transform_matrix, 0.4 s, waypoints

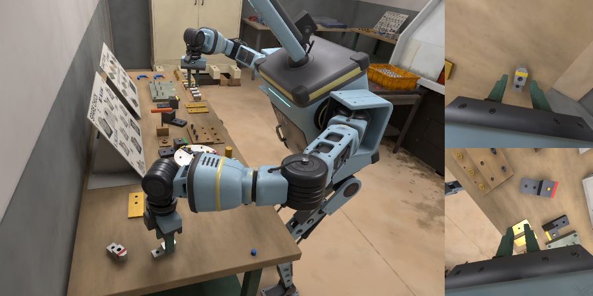R 384 -432 182, 0 -1 -100, 95 -31 0, 22. L 621 339 40, -1 0 -100, -29 96 0, 46. Base. Camera 672 862 661, -29 -80 -53, -95 29 8
right matrix: 0.307 0.952 0.003 0.384 0.952 -0.307 -0.006 -0.432 -0.005 0.005 -1.000 0.182; gripper: 0.022
left matrix: -0.957 -0.288 -0.006 0.621 -0.288 0.957 0.003 0.339 0.004 0.004 -1.000 0.040; gripper: 0.046
base: 0.000 0.000 0.000

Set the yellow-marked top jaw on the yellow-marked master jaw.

right matrix: 0.308 0.952 0.003 0.385 0.952 -0.308 -0.006 -0.431 -0.005 0.005 -1.000 0.182
left matrix: -0.958 -0.288 -0.005 0.621 -0.288 0.958 0.003 0.340 0.004 0.004 -1.000 0.025
